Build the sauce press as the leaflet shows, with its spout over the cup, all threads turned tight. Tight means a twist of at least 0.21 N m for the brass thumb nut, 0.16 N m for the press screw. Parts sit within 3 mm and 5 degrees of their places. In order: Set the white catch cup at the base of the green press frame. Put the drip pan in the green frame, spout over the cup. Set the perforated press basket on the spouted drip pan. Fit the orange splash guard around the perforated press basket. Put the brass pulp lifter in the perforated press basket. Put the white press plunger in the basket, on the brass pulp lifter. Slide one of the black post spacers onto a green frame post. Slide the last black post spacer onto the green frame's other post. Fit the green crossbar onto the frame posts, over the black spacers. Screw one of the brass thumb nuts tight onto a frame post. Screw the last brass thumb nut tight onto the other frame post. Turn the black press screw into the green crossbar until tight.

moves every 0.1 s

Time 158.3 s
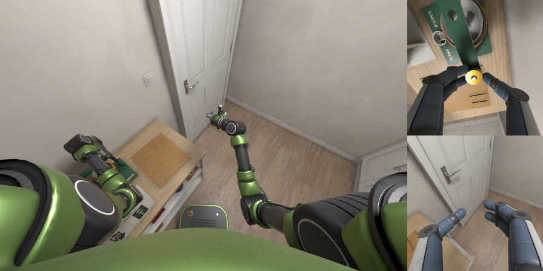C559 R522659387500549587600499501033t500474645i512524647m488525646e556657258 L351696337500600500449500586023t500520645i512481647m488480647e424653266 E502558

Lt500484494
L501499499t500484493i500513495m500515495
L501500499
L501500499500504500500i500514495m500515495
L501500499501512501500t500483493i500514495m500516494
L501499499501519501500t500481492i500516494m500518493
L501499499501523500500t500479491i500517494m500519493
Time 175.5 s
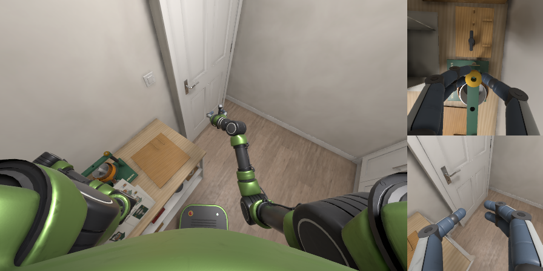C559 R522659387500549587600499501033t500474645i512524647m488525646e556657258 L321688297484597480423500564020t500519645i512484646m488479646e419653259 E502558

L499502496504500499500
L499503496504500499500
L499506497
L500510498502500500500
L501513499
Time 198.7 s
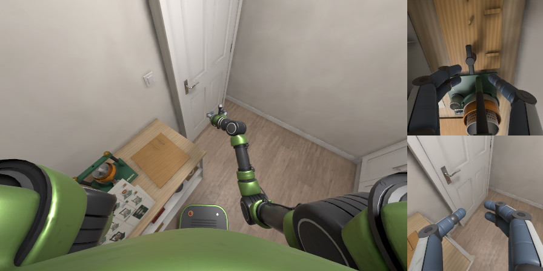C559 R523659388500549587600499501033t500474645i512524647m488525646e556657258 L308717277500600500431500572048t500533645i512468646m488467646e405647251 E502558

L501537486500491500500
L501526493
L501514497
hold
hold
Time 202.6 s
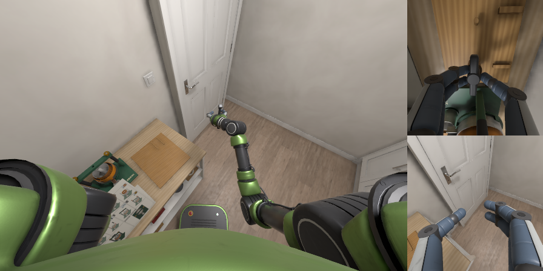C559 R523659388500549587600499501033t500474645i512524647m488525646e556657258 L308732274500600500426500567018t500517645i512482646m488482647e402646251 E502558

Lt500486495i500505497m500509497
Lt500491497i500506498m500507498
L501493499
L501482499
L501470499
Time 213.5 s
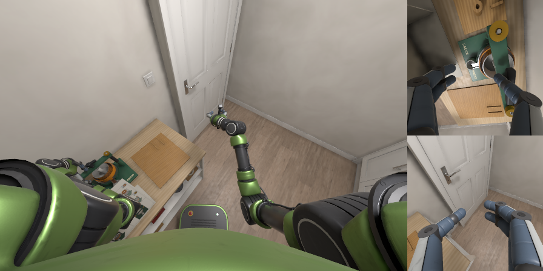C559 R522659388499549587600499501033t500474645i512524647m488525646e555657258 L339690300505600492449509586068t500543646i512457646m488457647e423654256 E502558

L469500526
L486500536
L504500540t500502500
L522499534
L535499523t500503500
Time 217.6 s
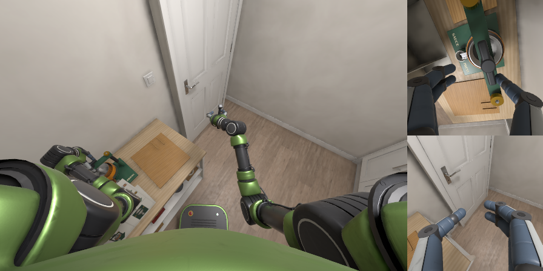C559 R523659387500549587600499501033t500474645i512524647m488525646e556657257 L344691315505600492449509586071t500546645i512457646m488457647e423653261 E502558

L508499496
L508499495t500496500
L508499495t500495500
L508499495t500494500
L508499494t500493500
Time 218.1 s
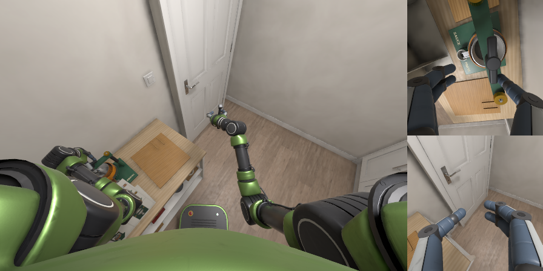C559 R523659387500549587600499501033t500474645i512524647m488525646e556657257 L346691314504600492449509586073t500548645i512457646m488457647e425654259 E502558

L508499494t500492501
L502498499500500500500t500491501
L501499500t500490500
Lt500489500
Lt500490500
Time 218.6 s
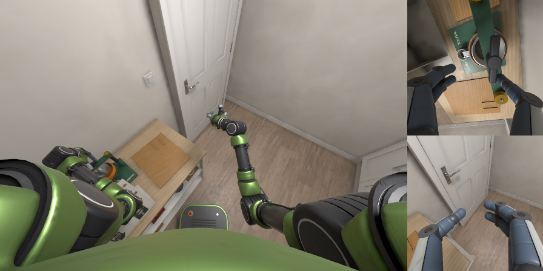C559 R523659387500549587600499501033t500474645i512524647m488525646e556657257 L346691314504600493449509585072t500546646i512457646m488457647e425654259 E502558

L502499498t500490500
hold
L502499498
L499499500500501499500t500491499
L494499503500502499500
L493490504
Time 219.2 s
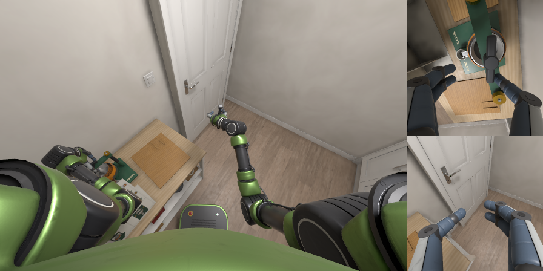C559 R523659387500549587600499501033t500474645i512524647m488525646e556657257 L345691315505600492450509586066t500541645i512457646m488457647e423654260 E502558

L494479503
L501475504501503502500t500497500
L509476506501506504500t500501500
L519483512502511507500t500506501
L528490517503515509500t500507500
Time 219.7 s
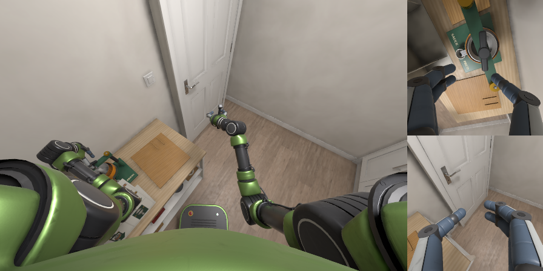C559 R522659387500549587600499501033t500474645i512524647m488525646e556657258 L347683319500600494457506590066t500540645i512457646m488457647e423653261 E502558

L533495521504518511500t500506500
L535498522504520512500t500503500
L535500523504520513500
L534501522504520513500
L534501522504520513500
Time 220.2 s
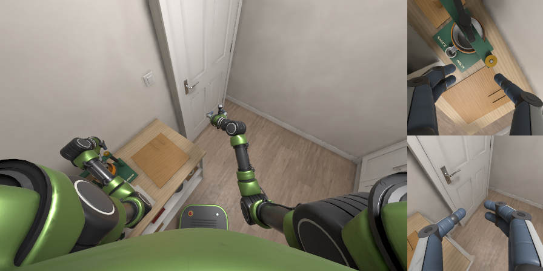C559 R522659387500549587600499501033t500474645i512524647m488525646e555657258 L360683329481598501483496598070t500544645i512457646m488457647e434656257 E502558

L533500521505520513500
L533500522505520512500
L533500521505520512500
L533500521505520512500
L533500520505520513500
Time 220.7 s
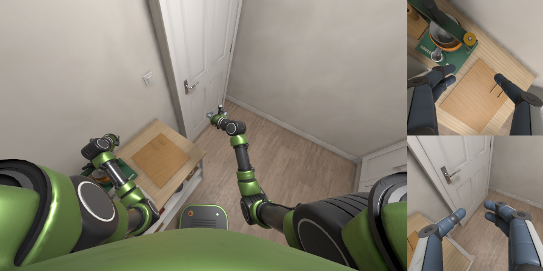C559 R522659387500549587600499501033t500474645i512524647m488525646e555657258 L373683338466593515513489599070t500544645i512457646m488457647e443658251 E502558

L532501520504520513500
L532501520504519513500
L532501521504520512500
L532501521504520512500
L532502521504520512500
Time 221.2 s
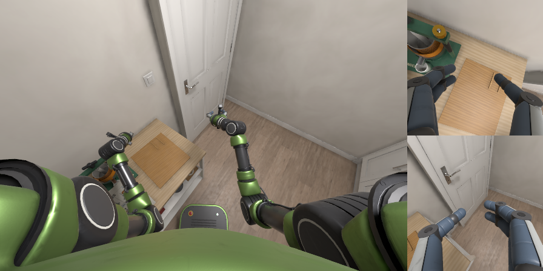C559 R522659387500549587600499501033t500474645i512524647m488525646e555657258 L385684348456585530542489590070t500544645i512457646m488457647e448658245 E502558

L533503522504520513500
L534503523505520513500
L535503523505520512500
L536503523504520512500
L536504524504520512500
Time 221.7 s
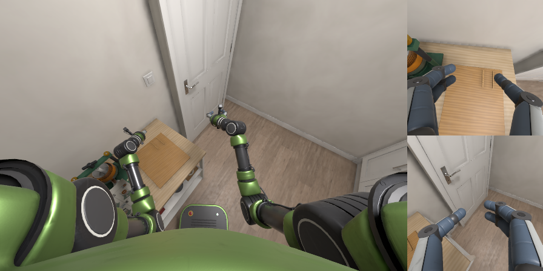C559 R522659388500549587600499501033t500474645i512524647m488525646e555657258 L399685358453574548567494574070t500544645i512457646m488457647e450658241 E502558

L533504522504518511500
L528503519504516509500
L519502512503511506500
L511500506
hold
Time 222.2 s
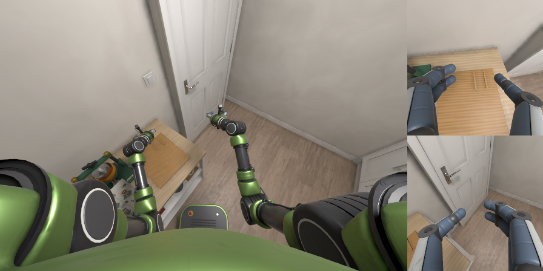C559 R522659387500549587600499501033t500474645i512524647m488525646e555657258 L408686365455567559579499562070t500544645i512457646m488457647e450658240 E502558

hold
hold
hold
hold
hold
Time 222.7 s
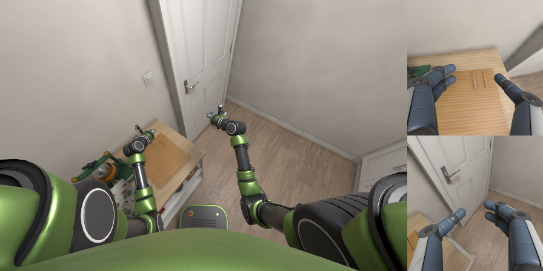C559 R522659387500549587600499501033t500474645i512524647m488525646e555657258 L408686365455567559579499561070t500544645i512457646m488457647e450658240 E502558

hold
hold
hold
hold
hold
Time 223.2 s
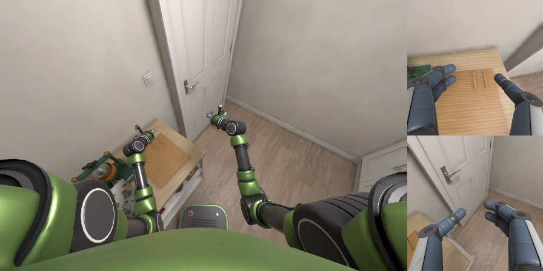C559 R522659387500549587600499501033t500474645i512524647m488525646e555657258 L408686365455567559579499561070t500544645i512457646m488457647e450658240 E502558

done
